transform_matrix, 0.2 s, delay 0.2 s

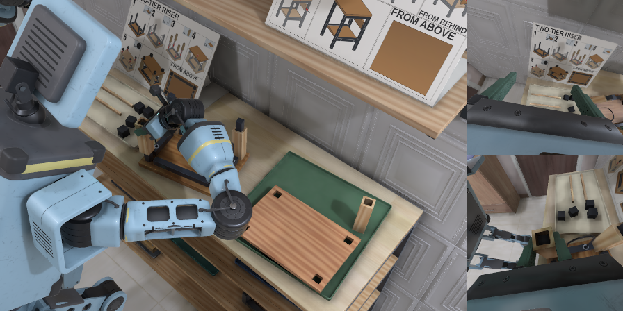R 416 -45 159, -20 74 -64, 97 25 -1, 33. L 489 341 351, 76 0 -65, -1 -100 -1, 110. Base. Camera -161 -914 1158, 50 45 -74, 67 -74 1
right matrix: -0.154 0.968 -0.197 0.416 0.626 0.250 0.739 -0.045 0.765 -0.009 -0.644 0.159; gripper: 0.033
left matrix: 0.647 -0.006 0.763 0.489 -0.012 -1.000 0.003 0.341 0.763 -0.011 -0.647 0.351; gripper: 0.110
base: 0.000 0.000 0.000

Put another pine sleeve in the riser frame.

right matrix: -0.155 0.968 -0.195 0.416 0.627 0.249 0.739 -0.046 0.764 -0.008 -0.645 0.116; gripper: 0.000
left matrix: 0.646 -0.005 0.763 0.489 -0.012 -1.000 0.003 0.341 0.763 -0.011 -0.646 0.351
